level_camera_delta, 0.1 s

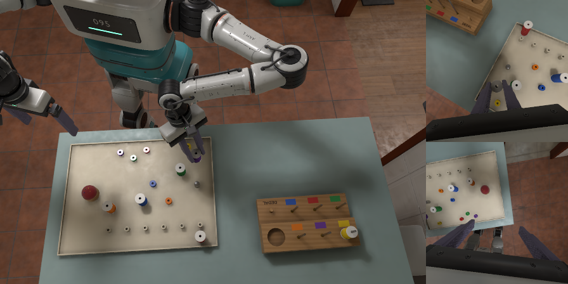R -443 787 378, 0 100 0, -97 0 25, 128. L -55 944 352, 20 94 -26, -78 -1 -63, 31. Base. Camera 1030, 0 92 38, 100 0 0

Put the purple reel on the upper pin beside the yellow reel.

R500500500 L543488472500502499496
